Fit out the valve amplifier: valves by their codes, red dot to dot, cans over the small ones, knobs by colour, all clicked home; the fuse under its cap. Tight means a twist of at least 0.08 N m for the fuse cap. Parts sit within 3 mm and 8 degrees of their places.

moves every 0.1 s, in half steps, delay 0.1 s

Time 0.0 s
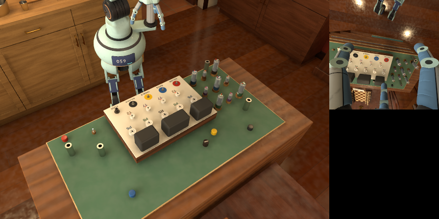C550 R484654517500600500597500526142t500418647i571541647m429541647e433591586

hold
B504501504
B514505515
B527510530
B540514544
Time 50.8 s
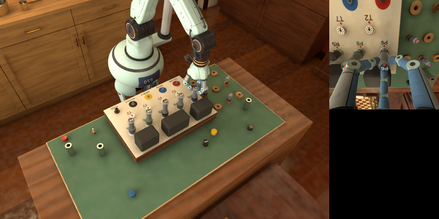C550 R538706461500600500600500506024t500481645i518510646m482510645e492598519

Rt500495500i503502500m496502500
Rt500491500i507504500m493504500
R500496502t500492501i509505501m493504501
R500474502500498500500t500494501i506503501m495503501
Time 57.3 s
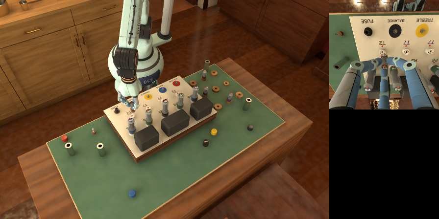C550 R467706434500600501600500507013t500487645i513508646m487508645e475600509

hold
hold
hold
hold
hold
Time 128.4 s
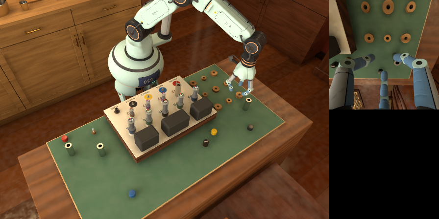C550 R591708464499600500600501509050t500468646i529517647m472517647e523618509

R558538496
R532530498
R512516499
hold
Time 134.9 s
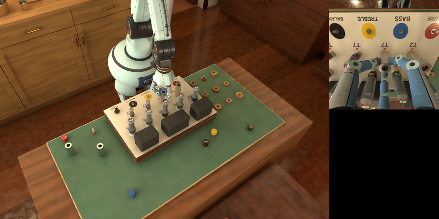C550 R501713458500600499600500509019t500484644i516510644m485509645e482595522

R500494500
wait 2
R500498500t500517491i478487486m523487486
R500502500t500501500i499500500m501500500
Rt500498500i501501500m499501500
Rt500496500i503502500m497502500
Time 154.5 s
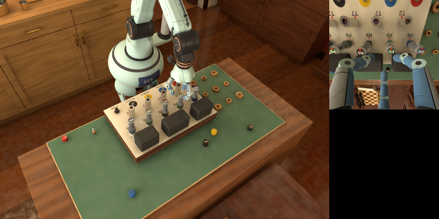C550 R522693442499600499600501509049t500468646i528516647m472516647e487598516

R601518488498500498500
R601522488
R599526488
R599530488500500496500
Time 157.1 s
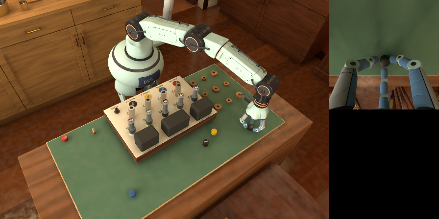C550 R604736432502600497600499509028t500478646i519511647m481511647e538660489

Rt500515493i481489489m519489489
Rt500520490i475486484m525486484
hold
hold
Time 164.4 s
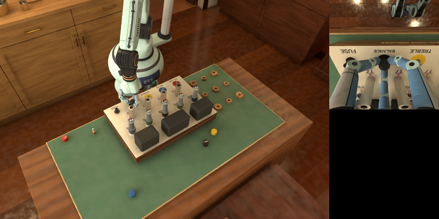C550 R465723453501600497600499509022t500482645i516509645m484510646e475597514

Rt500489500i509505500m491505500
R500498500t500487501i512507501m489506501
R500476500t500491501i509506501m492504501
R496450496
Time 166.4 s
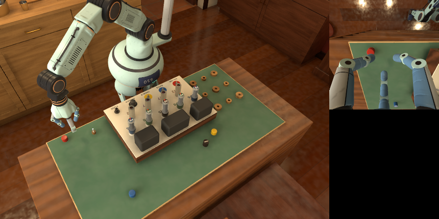C550 R400722416501600500600499509048t500468647i528516647m473516646e443622484

R460538475
R481530489500500502500
R496516496
R500504498498500502500
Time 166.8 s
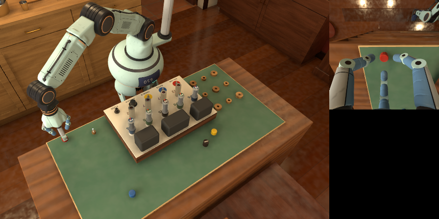C550 R392729411500600501600500509048t500468647i528516647m473516646e436632478

hold
hold
hold
R500522500t500512500i490494500m510494500
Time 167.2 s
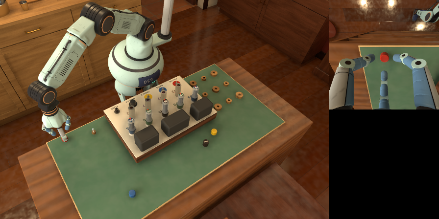C550 R392729411499600500600501509048t500468647i528516647m473516646e436632478

R500542500
R502544500t500512500i489493500m510494500
R502532500t500503499i496498498m503498499
R500514500t500509496i488493494m511494495
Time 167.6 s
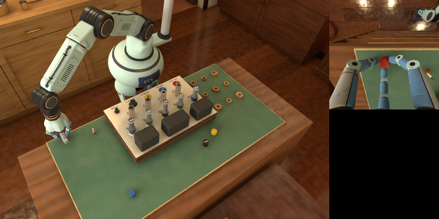C550 R392736411499600500600501509024t500480647i518510647m482510647e435635476

Rt500516492i480489488m520489488
R500502500t500520489i475486484m525486484
Rt500519490
hold
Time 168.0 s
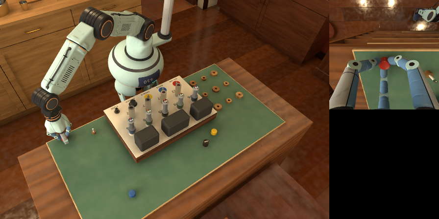C550 R392738411499600500600501509019t500483645i516509645m484509645e435636476

hold
hold
R500496500
R502476502
R511452509
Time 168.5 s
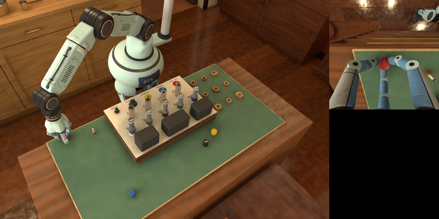C550 R392737411499600500600501509019t500483645i516509645m484508645e435636476

R534440525
R557440544
R574452555
R581466560
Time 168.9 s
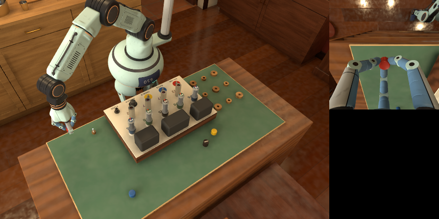C550 R401725418499600499600501509019t500483645i516509645m484508645e441624482

R583476560
R585480562
R585482562
R587482562i477486485m524488485
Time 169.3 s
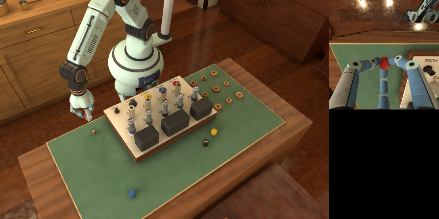C550 R419720431499600499600501509019t500483645i516509645m484508645e454610493

R587482560
R585484558
R585486558
R586486556
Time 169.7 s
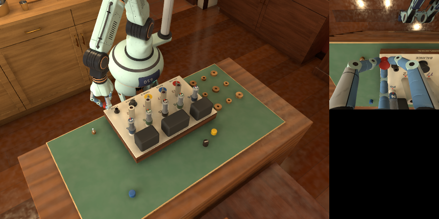C550 R438716445499600499600501509019t500483645i516509645m485509645e465601506

R588486555
R591488557
R590490555
R588490553
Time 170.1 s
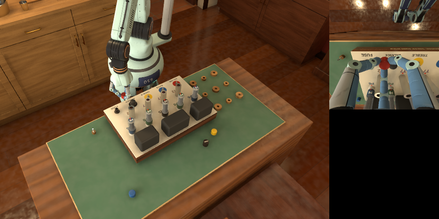C550 R458713457499600499600501509019t500483645i516509645m485509645e474595520

R590492551
R592492553
R590494551
R592494549
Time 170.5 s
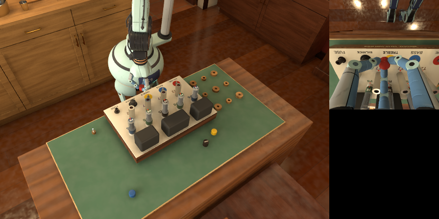C550 R478712469499600499600502509019t500483645i516509645m485509645e477592534

R594496549
R594498549
R596500549
R594502545
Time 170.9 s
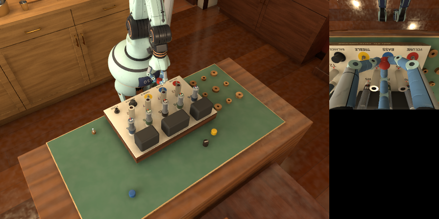C550 R498711481498600499600502509019t500483645i516509645m485509645e476591541

R585512542
R575522536
R550526522
R525524510
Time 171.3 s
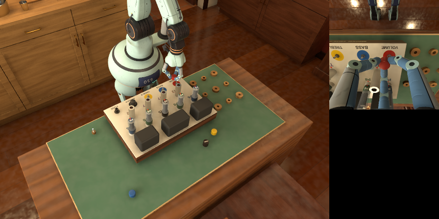C550 R515714489499600499600501509019t500483645i516509645m485509645e476591539

R508516503
hold
hold
hold
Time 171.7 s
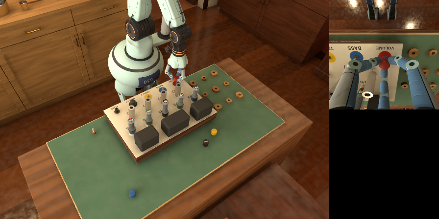C550 R517717490499600499600501509019t500483645i516509645m485509645e478592536

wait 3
R504504498
R504508496
R504508498
R502508500
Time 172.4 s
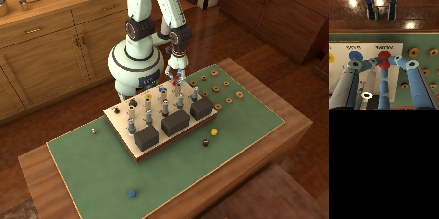C550 R518718490499600500600501509019t500483645i516509645m485509645e479592535

R500514500
R498518500
R498512500
R500504500
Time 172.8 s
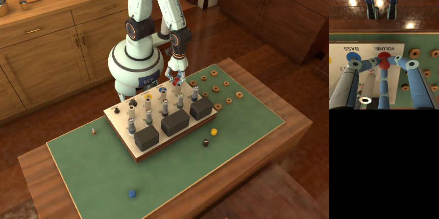C550 R518721490500600500600501509019t500483645i516509645m485509645e481593533

hold
hold
R500502500t500527483i466481473m533482473
R500508500t500531479i461479466m538480466
R500516500i461478465
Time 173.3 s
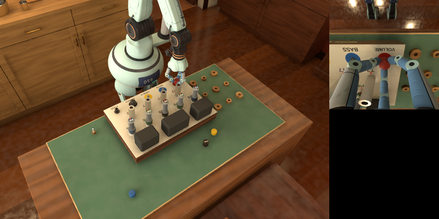C550 R518722490500600499600500509019t500484645i516509645m485509645e481593533

R500524500m538480466
R500524500
R500528500t500531479m537479467
hold
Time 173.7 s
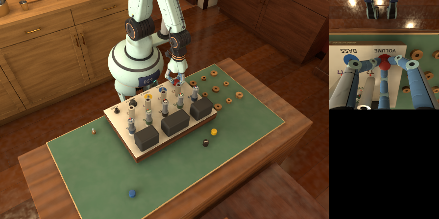C550 R518723490500600499600500509018t500485644i516509644m486508643e483593531

R502526500
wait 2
R502510500
R502496500
R502494500
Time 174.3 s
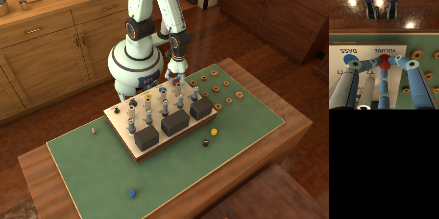C550 R518723490500600500600500509018t500484644i516509644m486508644e483593531

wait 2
R500498500t500524485i468482476m530483477
R500500500t500509496i488493494m511493494
Rt500499500i501500500m499500500
Rt500497500i502501500m498501500
Rt500496500i503502500m496502500
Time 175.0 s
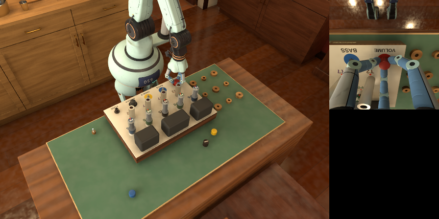C550 R518723490500600499600500509021t500482645i517509645m484509645e482593531

R500498500500502500500t500487501i510506501m489506501
R500478500500504500500t500487501i511507501m488507502
R502454498500510500500t500491501i507505501m492505502
R507432491500528500500
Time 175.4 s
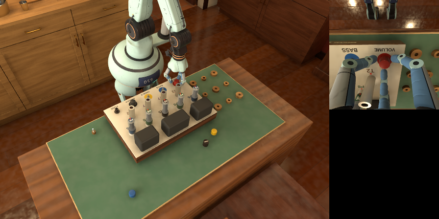C550 R518721489500600499600500507042t500471646i526514646m475514646e481593533

R515418481500544500500
R525422460502552500500
R538434441502556500500
R549454426500556500500
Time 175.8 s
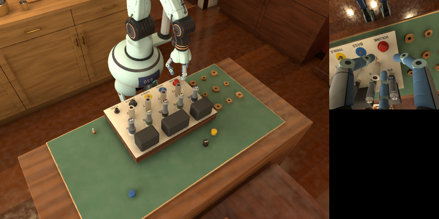C550 R521704485500600500598500478049t500468646i528516647m472516647e476591539

R554472418500558500500
R554484418500556500500
R554490416500554500500
R554496416498554500500
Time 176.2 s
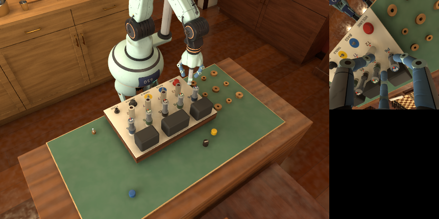C550 R532696468500600500579501439049t500468646i528516647m472516647e485594528

R556500414498556498500
R554504416498556498500
R556510414500558498500
R556518416500556498500
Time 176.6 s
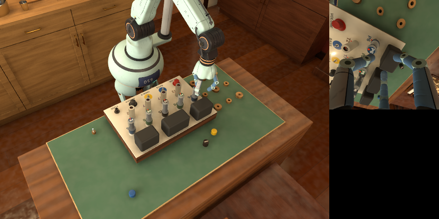C550 R544696449500600500547500412049t500468646i528516647m472516647e496602513

R552526422498554498500
R545546430498554500500
R540568441498556500500
R529586456498556498500
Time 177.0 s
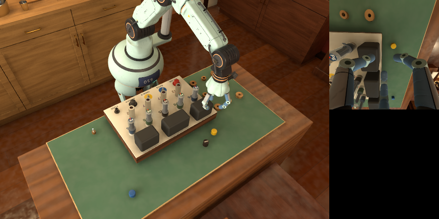C550 R555702432500600501506501400049t500468646i528516647m472516647e506614498

R520592472498554498500
R511586485500548498500
R506572494500538498500
R502554498498522500500
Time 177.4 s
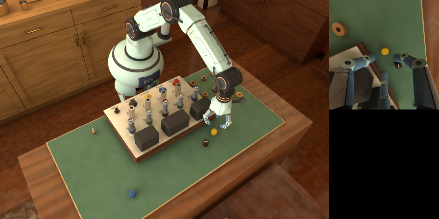C550 R560721425501600501466501406049t500468646i528516647m472516647e513626489

R500534500498508500500
R500518502
hold
R500500500
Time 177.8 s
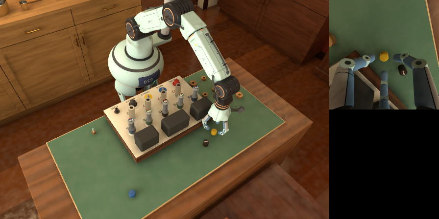C550 R561729424501600500457500410049t500468646i528516647m472516647e514629487

hold
hold
R502520502t500505500i495497500m506497500
R502540502t500512500i490494500m511494500
R502542502t500512500i490494500m511494500
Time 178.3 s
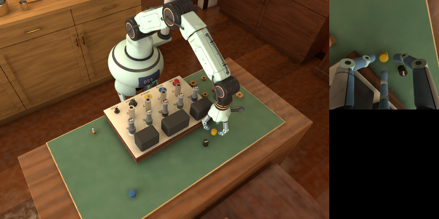C550 R561731424501600500457500410047t500469646i527516647m473515647e514630487

R502528502t500512500i489494500m510494500
R502514502t500505498i493496497m508496497
Rt500511495i485491492m516491491
Rt500517491i478487486m523487485
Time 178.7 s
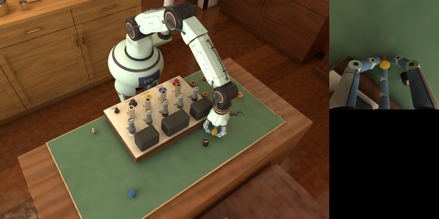C550 R561737425501600500457500410023t500481647i517510647m483510647e516633486

Rt500519490i476486484m524486483
Ri475486484m524486484
hold
hold
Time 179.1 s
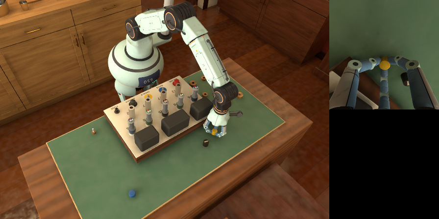C550 R561737425501600500457500410020t500483645i516509646m485508645e516633486

R500496498
R500474500
R498448500
R492422503
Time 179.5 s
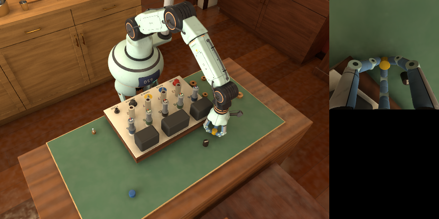C550 R561735425501600500457500410020t500483645i516509646m485508645e515632486

R484406505
R473400510
R461404513
R443418520
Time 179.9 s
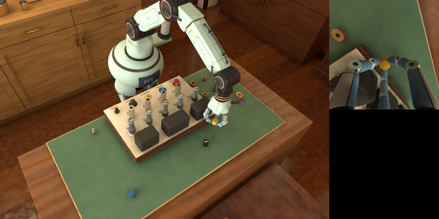C550 R558716426501600500457500410020t500483645i516509646m485508645e510622492

R430434525
R416448530
R408460535
R407472539
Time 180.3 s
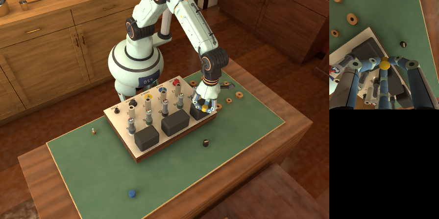C550 R543701431501600499457500410020t500483645i516509646m485508645e500609501

R407480541
R407488545
R407494549502500504500
R410502551
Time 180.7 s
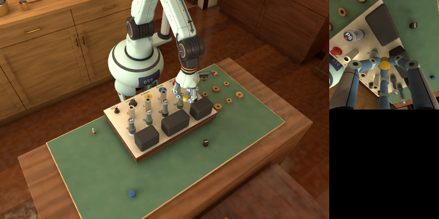C550 R522696441501600500457500410019t500483645i516509646m485508645e488600513

R412512553
R412520555
R414526557500498502500
R420536556
